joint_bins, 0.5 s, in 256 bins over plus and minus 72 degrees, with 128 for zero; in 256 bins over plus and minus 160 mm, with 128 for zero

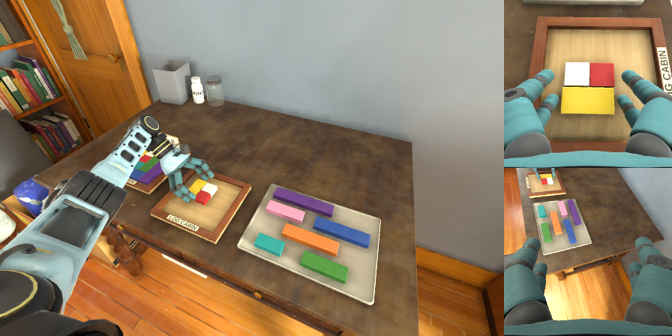R joints 59 60 -24 87 -70 89 -142, 535 -283 344, 32 73 -61, 94 -30 14, 112, tips 19 -66 131, 19 66 131, -19 66 131, -19 -66 131. L joints 50 42 -20 33 82 -103 -22, 516 409 41, 1 -68 -73, -100 -2 0, 81, tips 19 49 131, 19 -49 131, -19 -49 131, -19 49 131. Torso joints 655. Base. Camera 129 37 582, 66 32 -67, 44 -90 0

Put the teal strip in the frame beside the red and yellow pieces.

128 128 128 128 128 128 128 255 128 128 128 128 128 128 128 128 128 128 128 128 120 133 134 146 133 126 142 185 128 128 128 128 129 128 128 128 128 128 128 128 128 128 128 128
